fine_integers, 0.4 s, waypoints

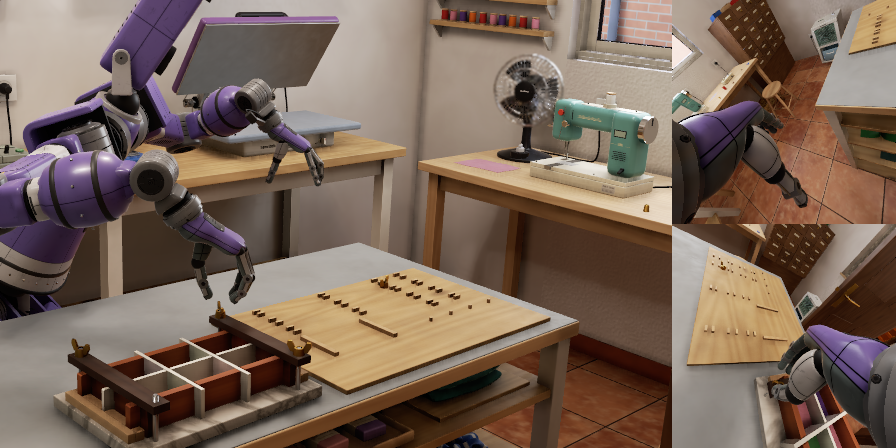R 368 -500 117, 0 0 -100, 100 10 0, 26, tips 14 26 124, 21 66 125, 4 68 126, -13 68 122. L 455 302 121, 0 0 -100, -100 0 0, 96, tips 15 12 123, 21 -106 124, 4 -106 125, -13 -107 122. Base. Camera 525 -1984 654, 2 96 -27, 100 0 4
36777,-49969,11705,-21085,-23269,-12,2561,1449,2631,12424,2117,6620,12526,426,6765,12589,-1287,6839,12199,45522,30170,12146,22226,-22192,-32,9600,1502,1197,12309,2110,-10565,12424,397,-10618,12530,-1255,-10692,12154,0,0,0

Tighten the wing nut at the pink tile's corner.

36568,-49965,11800,-19780,-24387,-8,1226,1564,3883,12125,2031,6033,12407,427,6277,12413,-1287,6339,12199,45532,30166,12125,22225,-22190,-32,9600,1500,1196,12309,2112,-10563,12425,397,-10616,12531,-1257,-10692,12153,-1,-1,-1
